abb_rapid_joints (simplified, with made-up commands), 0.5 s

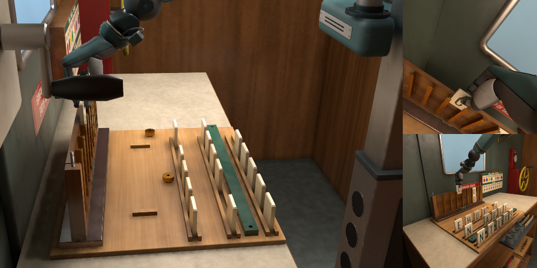R joints -97 68 59 11 12, -53 762 214, -14 9 -99, 5 100 8, 0, tips 16 35 124, 17 53 126, 7 45 63. Torso joints 866. Base. Camera -1017 669 597, 89 -15 -43, -15 -99 3
MoveAbsJ [-96.8,68.0,59.0,10.6,11.9], v10, fine, tool0;
g_MoveTo 0.0;
Set_thumb [16.3,35.2,124.1];
Set_index [17.1,53.3,126.1];
Set_middle [6.7,44.9,62.9];
Set_torso [865.5];
Set_base [0.0,0.0,0.0];

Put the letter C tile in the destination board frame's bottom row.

MoveAbsJ [-96.7,67.6,61.7,8.2,11.8], v30, fine, tool0;
g_MoveTo 13.0;
Set_thumb [15.9,24.3,124.3];
Set_index [15.9,67.9,125.2];
Set_middle [6.7,43.9,67.9];
Set_base [0.3,0.0,0.0];
